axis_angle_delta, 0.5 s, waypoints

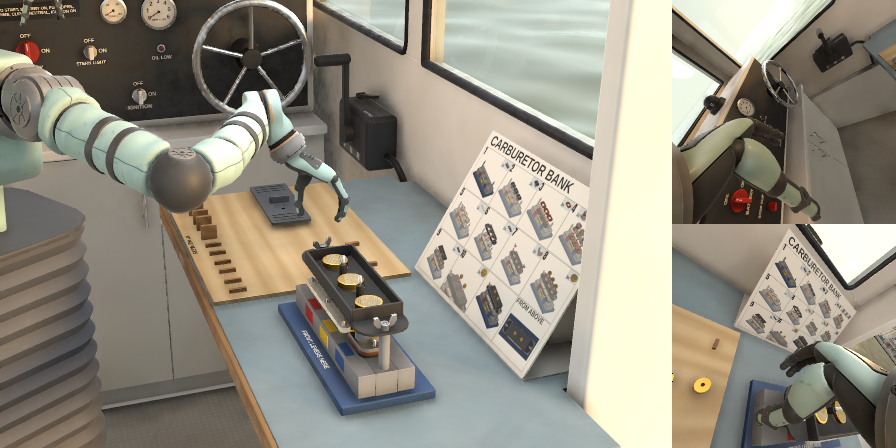R 357 -525 163, 0 0 -100, 45 -89 0, 56, tips 13 5 105, 18 74 105, 3 73 105. L 441 369 382, 0 0 -100, -100 0 0, 81, tips 13 10 103, 18 -89 104, 3 -89 105. Base. Camera -817 -1516 786, 72 58 -39, 63 -78 0

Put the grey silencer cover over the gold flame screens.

right position: 12.0 15.6 -3.8; rotation: 0.02 -0.02 1.00 13.9; gripper: 5.7; thumb: 0.0 0.0 0.0; index: 0.0 0.0 0.0; middle: 0.0 0.0 0.0
left position: 0.0 0.0 0.0
